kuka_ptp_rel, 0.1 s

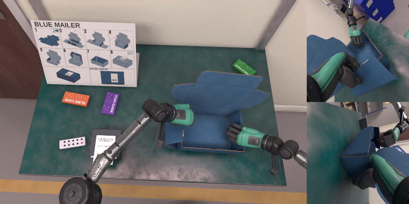R joints 51 60 -64 106 94 -25 -79, 532 -127 806, 60 16 -78, -3 98 18, 30, tips 15 24 124, 21 69 125, 4 69 125, -13 70 122, -28 72 109. L joints 76 48 -65 97 95 -65 -51, 537 112 913, 21 1 -98, -2 100 1, 21, tips 9 -20 125, 21 -54 123, 4 -58 123, -13 -61 121, -28 -69 110. Torso joints 218. Base. Camera 209 211 1848, 40 1 -91, 2 -100 0

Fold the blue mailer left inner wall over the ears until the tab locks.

R: PTP_REL {A1 -0.25, A2 -0.01, A3 0.29, A4 -0.09, A5 0.28, A6 -0.08, A7 -0.37}
R: GRIP(29.6)
L: PTP_REL {A1 0.05, A2 -0.14, A3 -0.05, A4 -0.06, A5 -0.09, A6 -0.03, A7 0.09}
L: GRIP(26.4)
L: SET_thumb({thumb_x 1.8, thumb_y 0.5, thumb_z -0.2})
L: SET_index({index_x 0.0, index_y -2.6, index_z 0.3})
L: SET_middle({middle_x 0.0, middle_y -2.2, middle_z 0.1})
L: SET_ring({ring_x 0.0, ring_y -2.4, ring_z 0.1})
SET_base({forward -0.1, left 0.2, turn_left 0.06})
